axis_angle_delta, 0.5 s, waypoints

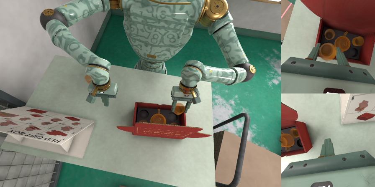R 553 -147 162, 25 4 -97, 15 -99 0, 0. L 494 197 142, 44 6 -90, 14 -99 0, 51. Base. Camera 754 41 771, -43 -7 -90, -22 97 4

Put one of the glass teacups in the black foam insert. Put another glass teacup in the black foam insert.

right position: 0.0 0.0 0.0; gripper: 0.0
left position: 0.8 -0.1 -4.3; gripper: 4.1
base: 0.0 0.0 0.0
